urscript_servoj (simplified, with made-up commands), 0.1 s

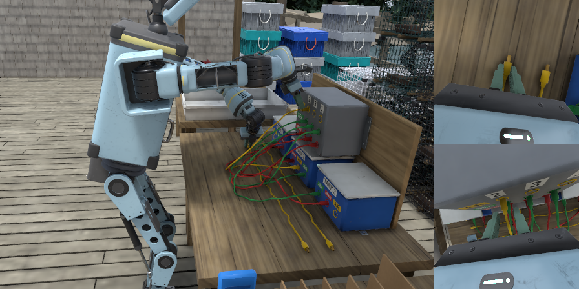R joints 111 4 -96 68 -107 71 -111, 629 30 329, 49 8 -87, 0 -100 -9, 30. L joints 83 33 -107 72 -121 80 -36, 499 352 15, -1 49 -87, 100 2 0, 14. Torso joints 485. Base. Camera 72 -1358 738, 14 91 -38, 99 -14 3
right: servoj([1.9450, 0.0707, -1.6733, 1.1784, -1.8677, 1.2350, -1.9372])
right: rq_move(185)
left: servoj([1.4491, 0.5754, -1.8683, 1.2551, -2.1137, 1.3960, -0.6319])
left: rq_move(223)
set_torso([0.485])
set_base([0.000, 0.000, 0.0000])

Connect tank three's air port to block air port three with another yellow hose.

right: servoj([1.9888, 0.1912, -1.6716, 1.4268, -1.8794, 1.2898, -1.8099])
right: rq_move(191)
left: servoj([1.4416, 0.5752, -1.8695, 1.2438, -2.1177, 1.3779, -0.6355])
left: rq_move(255)
